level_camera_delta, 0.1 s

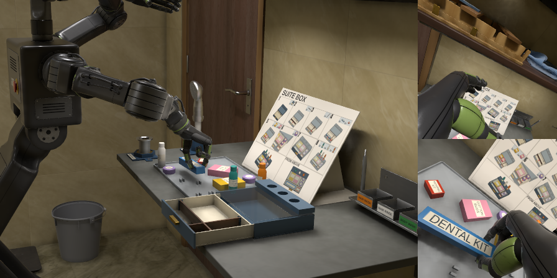R -25 537 1735, 3 100 0, 92 -3 38, 13, tips 15 26 124, 16 65 125, 7 44 67, -10 40 60, -21 40 54. L -138 49 1839, 65 39 -65, -71 2 -70, 96, tips 15 12 123, 21 -106 124, 4 -106 125, -13 -107 122, -28 -104 102. Camera 598, 0 25 97, 100 -2 0

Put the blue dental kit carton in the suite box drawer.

R500488448498500500487t502517495i502484495m500500497r500501498l500501498 L500500499500500500500
